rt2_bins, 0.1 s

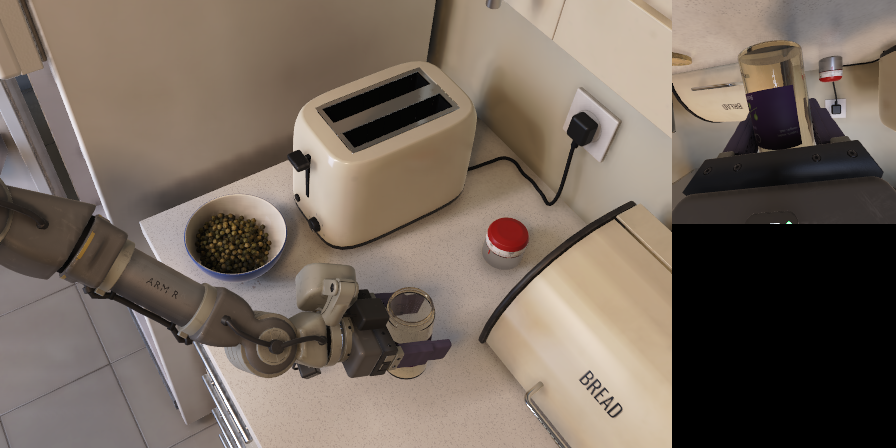R 767 1 1019, 92 -20 -34, 18 98 -8, 65. Camera 425 -318 1808, 33 52 -79, 86 -51 2

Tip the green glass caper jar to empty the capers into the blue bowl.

0 135 125 121 128 128 127 106
